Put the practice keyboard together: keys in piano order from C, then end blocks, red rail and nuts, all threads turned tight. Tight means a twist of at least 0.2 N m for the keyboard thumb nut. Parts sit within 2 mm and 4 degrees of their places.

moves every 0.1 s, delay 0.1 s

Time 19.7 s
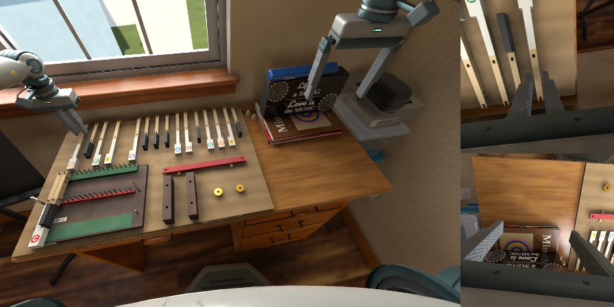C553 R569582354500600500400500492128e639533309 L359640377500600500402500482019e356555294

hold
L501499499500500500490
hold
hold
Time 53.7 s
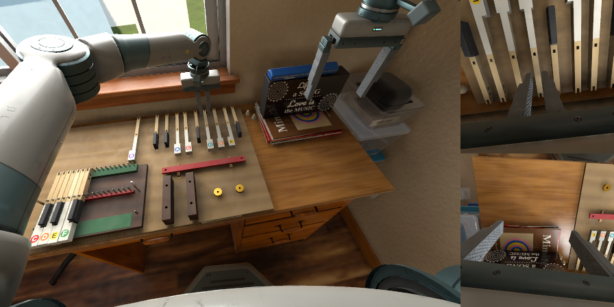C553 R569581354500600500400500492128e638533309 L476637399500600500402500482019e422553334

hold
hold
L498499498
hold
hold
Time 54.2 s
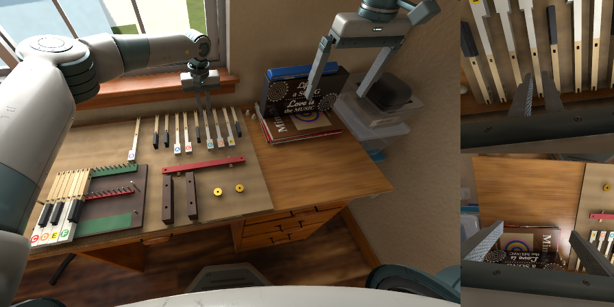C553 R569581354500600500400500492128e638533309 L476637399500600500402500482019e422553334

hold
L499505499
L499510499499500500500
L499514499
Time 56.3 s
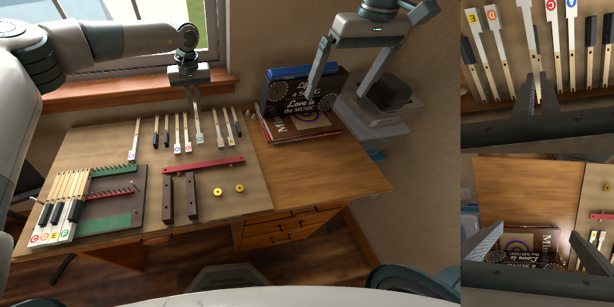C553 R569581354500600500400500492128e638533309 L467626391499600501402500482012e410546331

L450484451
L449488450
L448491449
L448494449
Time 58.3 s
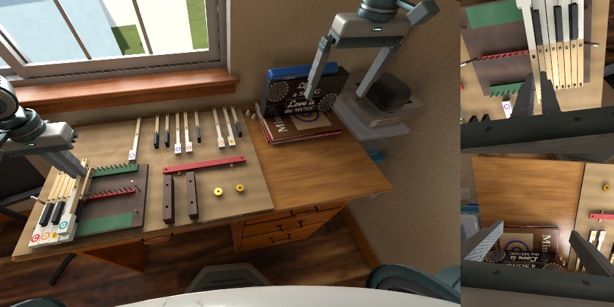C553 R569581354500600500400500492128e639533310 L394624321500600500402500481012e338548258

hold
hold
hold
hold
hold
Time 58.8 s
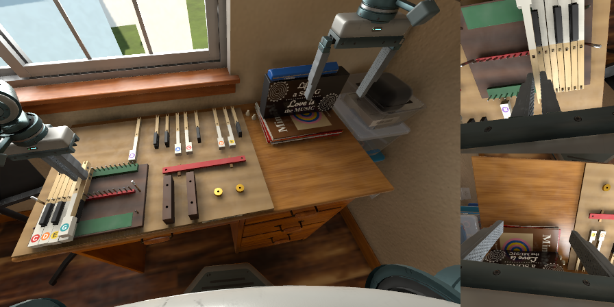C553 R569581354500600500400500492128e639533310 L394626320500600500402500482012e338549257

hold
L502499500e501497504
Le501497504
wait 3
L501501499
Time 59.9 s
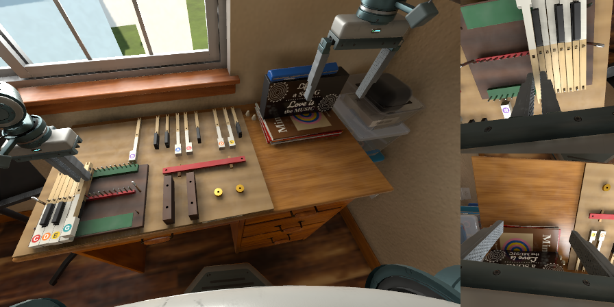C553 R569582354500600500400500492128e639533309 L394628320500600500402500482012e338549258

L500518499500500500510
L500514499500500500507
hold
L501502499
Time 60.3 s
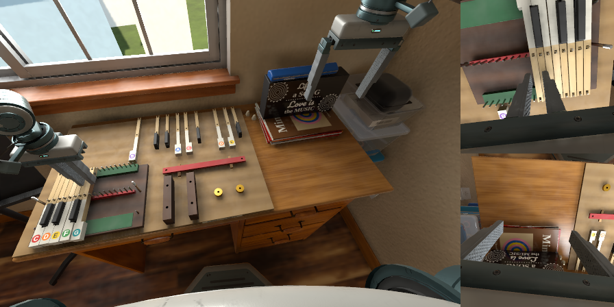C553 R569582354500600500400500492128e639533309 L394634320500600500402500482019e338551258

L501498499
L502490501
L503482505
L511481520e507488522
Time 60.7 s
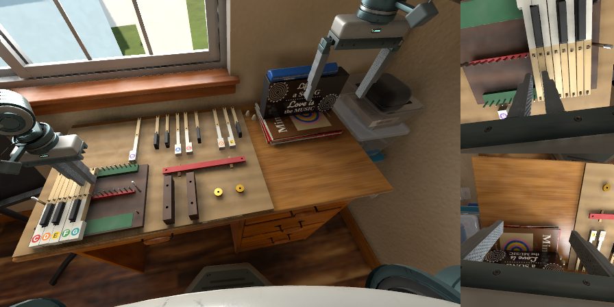C553 R569582354500600500400500492128e639533309 L394633321500600500402500482019e338551258

L518485537e515486542
L526492552e522486557
L529497560e529490565
L531501561e533492565
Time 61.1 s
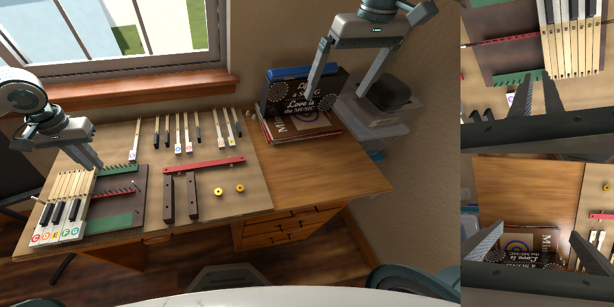C553 R569582354500600500400500492128e639533310 L400629333500600499402500482019e342547269

L531502562e534494560
L531502561e537497558
L531502561e540499556
L531502562e542500553
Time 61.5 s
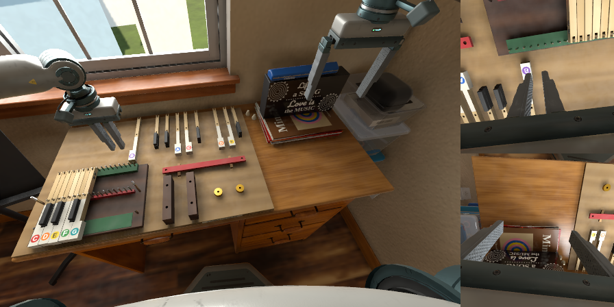C553 R569581354500600500400500492128e639533309 L410629353500600499402500482019e353544289

L531503562
L531502562
L530502561
L528504556
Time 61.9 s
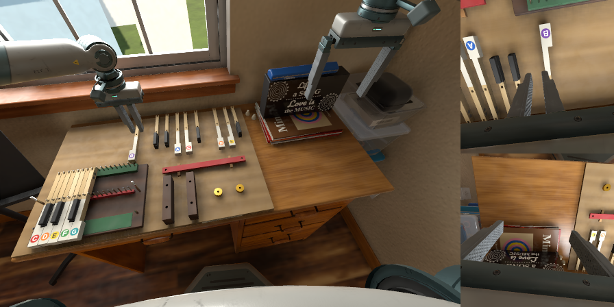C553 R569581354500600500400500492128e639533309 L420630373500600499402500482019e367544306

L524508549
L517514535
L509518521
L503515509
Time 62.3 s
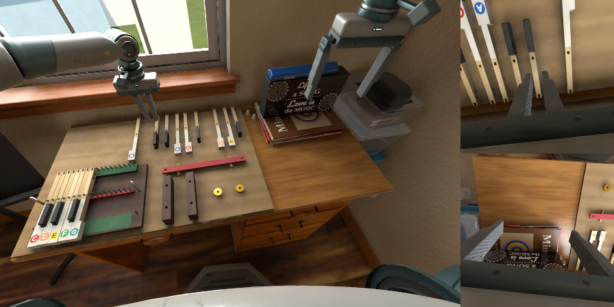C553 R569581354500600500400500492128e638533309 L427633388500600499402500482019e381548318

hold
hold
hold
hold
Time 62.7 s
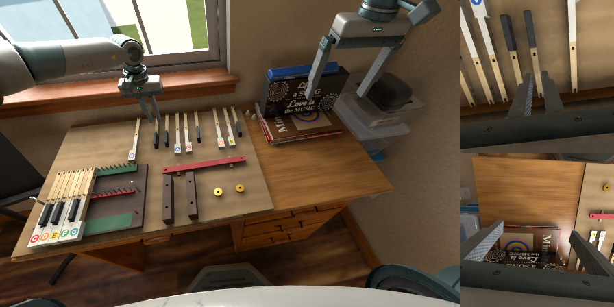C553 R569581354500600500400500492128e639533309 L428636390500600500402500482019e384550319

hold
hold
L499500498
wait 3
L499504499501499500500
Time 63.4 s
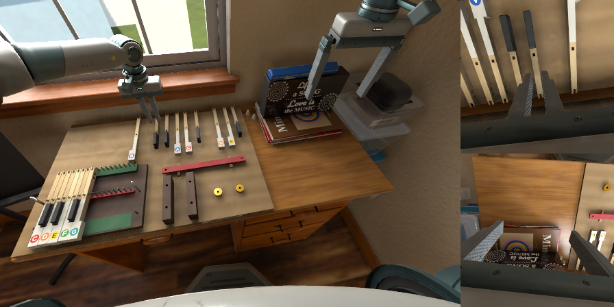C553 R569581354500600500400500492128e639533309 L427637390500600500402500482019e383550319

L500509499
L500514499
L500514500
L499510500
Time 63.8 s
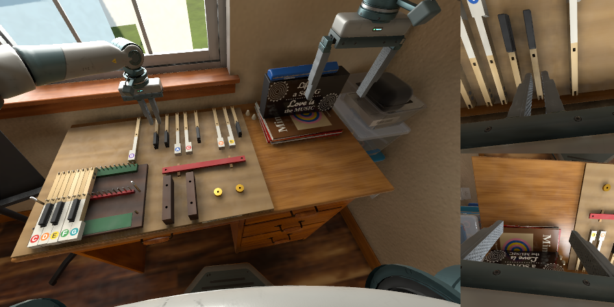C553 R569581354500600500400500492128e639533309 L427639390500600500402500481019e383552319

L499505499
hold
L500500498500500500490
L500499499
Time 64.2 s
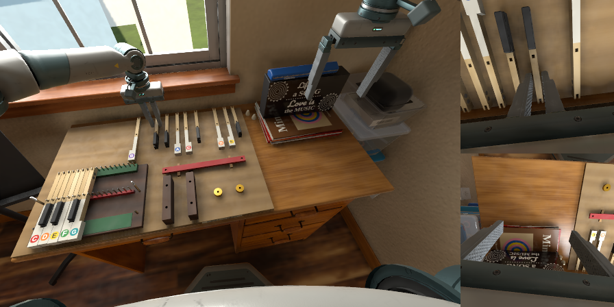C553 R569581354500600500400500492128e639533309 L427642390500600500402500481019e383553319

hold
hold
L500497499500500500497
L500490499500500500504
L500479498
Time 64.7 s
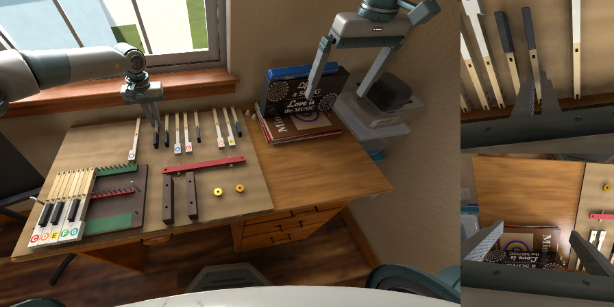C553 R569581354500600500400500492128e639533309 L427642390500600500402500481012e383553319

L497464493e494478494
L494453484
L487454470
L481462455
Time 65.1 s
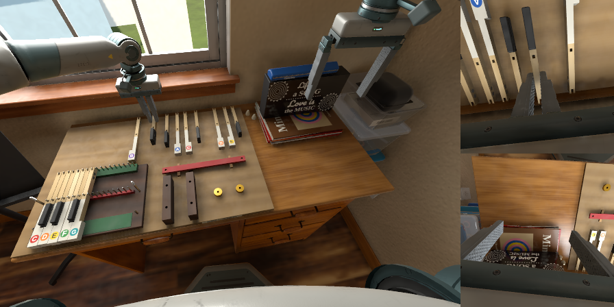C553 R569581354500600500400500492128e639533309 L427633388500600501402500482012e381547317

L476472445
L473479440499500499500
L472485438
L473491436e459495454
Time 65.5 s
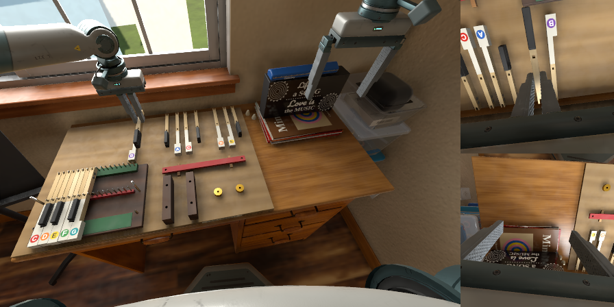C553 R569581354500600500400500492128e639533309 L420622373500600501402500481012e368541306

L473495436
L473498435
L472499435
L472500435
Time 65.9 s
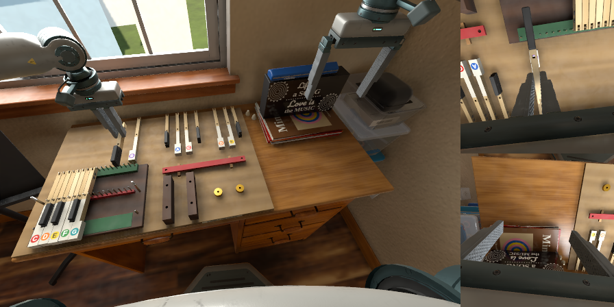C553 R569581354500600500400500492128e639533309 L411620353500600501402500482012e354540290

L472500436
L474500438e473509444
L477503445e478508449
L482508455
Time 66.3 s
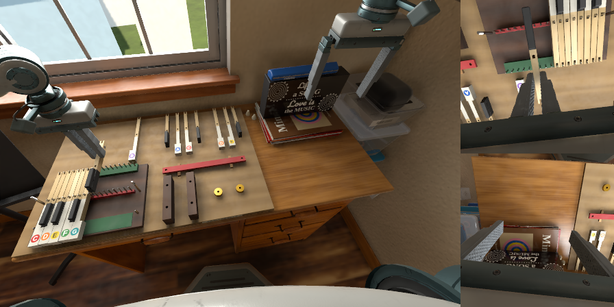C553 R569581354500600500400500492128e639533309 L402620333500600501402501482012e344543271

L488514470
L493519483
L497515492
hold
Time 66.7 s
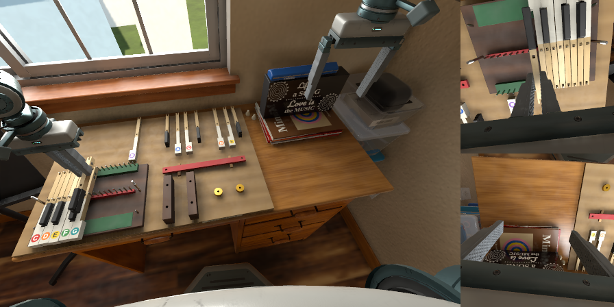C553 R569581354500600500400500492128e639533310 L398624321500600500402500481012e339546260

hold
L501500499
hold
hold
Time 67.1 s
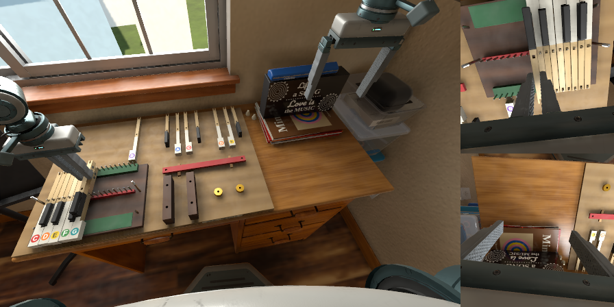C553 R569581354500600500400500492128e639533310 L397626321500600500402500481012e339547260

hold
hold
L501499499
hold
L501499500
L501499500
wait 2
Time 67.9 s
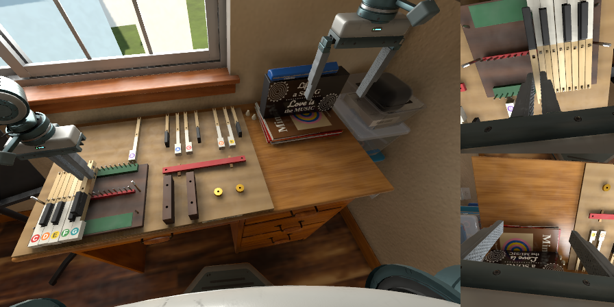C553 R569581354500600500400500492128e639533309 L397627321500600500402500481012e339547260

L501500499
L501502499500501501500
L501507499
L500512499
L500517499
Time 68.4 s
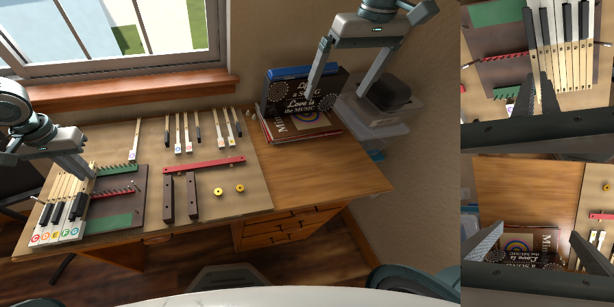C553 R569581354500600500400500492128e639533310 L398628321500600500402500482012e339547261

L500518499500500500510
L500514499500500500507
L500507499
hold
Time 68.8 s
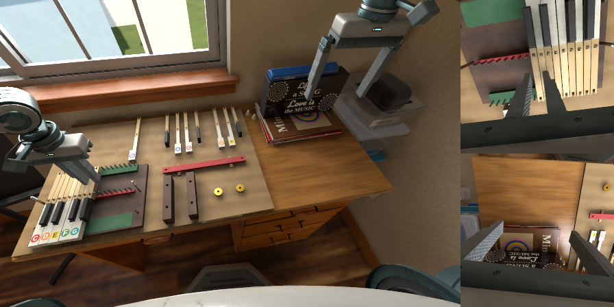C553 R569581354500600500400500492128e639533309 L397633321499600500402499482018e339549262

L501498499
L501490500
L504482505
L514481519
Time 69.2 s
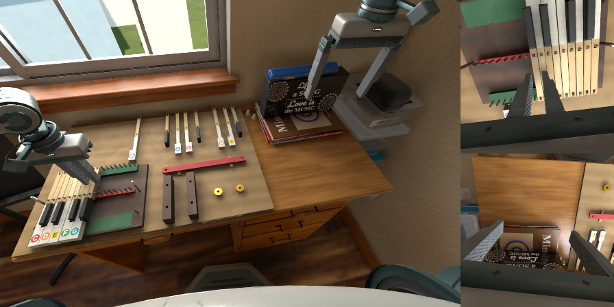C553 R569581354500600500400500492128e639533309 L398633321499600500402499482019e339549262

L525486534e516486542
L534493547e524486557
L538497554e531488564
L540500556e535492564
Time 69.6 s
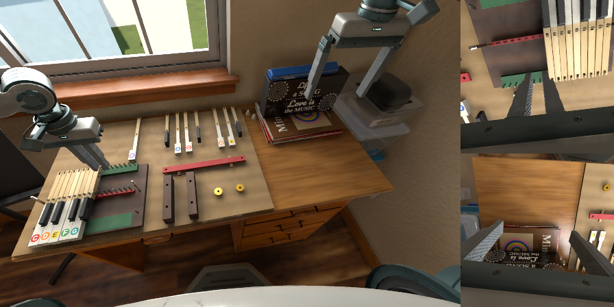C553 R569581354500600500400500492128e639533310 L405628332499600500402499482019e344546272

L540501556e537496561
L540502556501500499500e541496558
L540502556e543498555
L540502557
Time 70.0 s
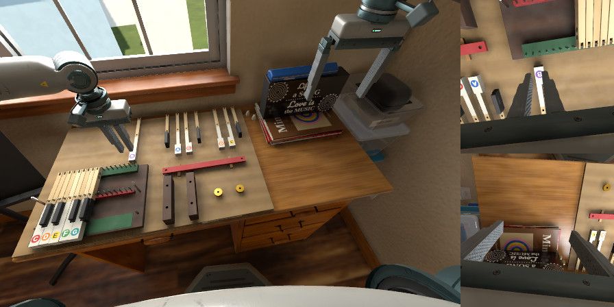C553 R569582354500600500400500492128e639533309 L418629351500600499402499482019e355544292

L540501556
L540502556
L540501556
L540502556
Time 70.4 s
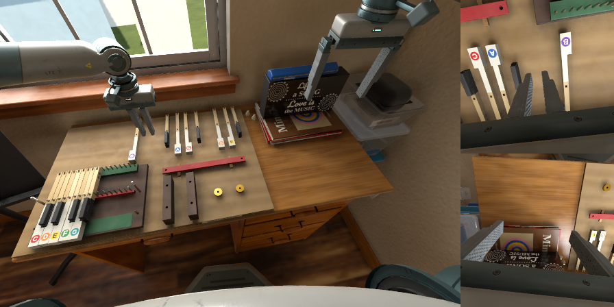C553 R569582354500600500400500492128e639533309 L431630369500600499402500482019e370544308

L539502555
L536504551
L531507544
L521513532
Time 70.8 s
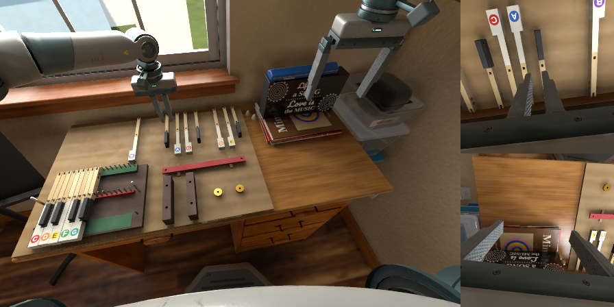C553 R569582354500600500400500492128e639533309 L443631387500600499402500482019e388547321

L512518519
L504516508
hold
hold
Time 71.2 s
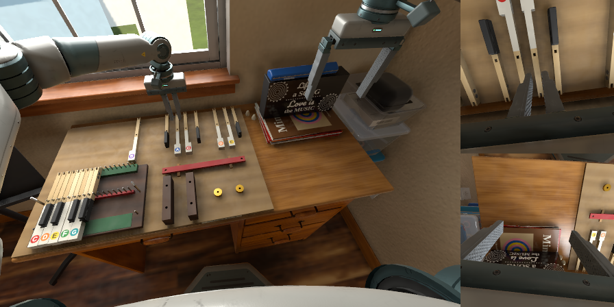C553 R569582354500600500400500492128e639533309 L448637393500600499402500482019e397551327

hold
hold
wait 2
L498499499
hold
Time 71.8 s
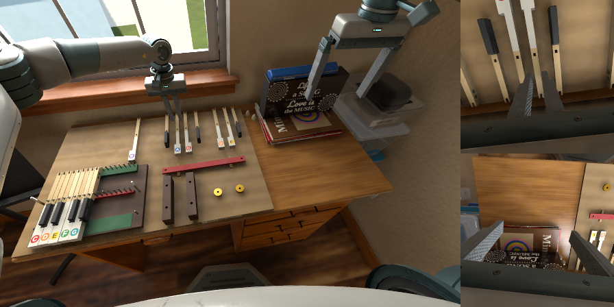C553 R569582354500600500400500492128e639533309 L448637394500600500402500482019e397552327

hold
hold
L499504499500499500500
L499509499
L499514498
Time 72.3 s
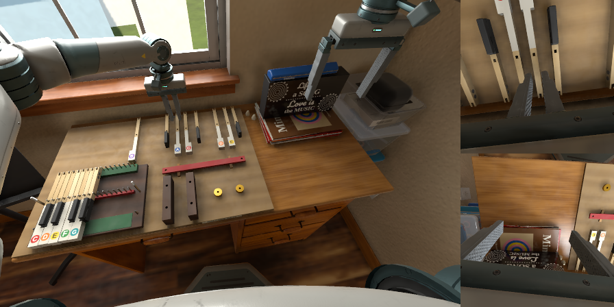C553 R569582354500600500400500492128e639533309 L447637394500600500402500482019e397552327

L500514499
L500510499
L500505499
hold
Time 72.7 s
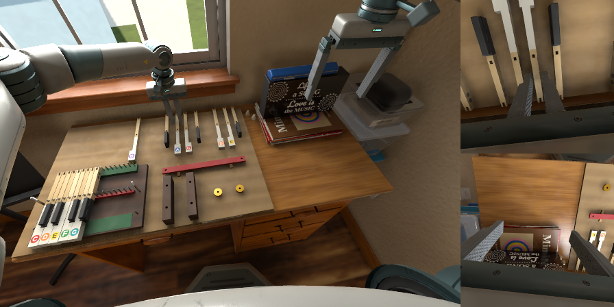C553 R569582354500600500400500492128e639533309 L447642394500600500402500481019e397554327

L499500499500500500490
hold
hold
hold
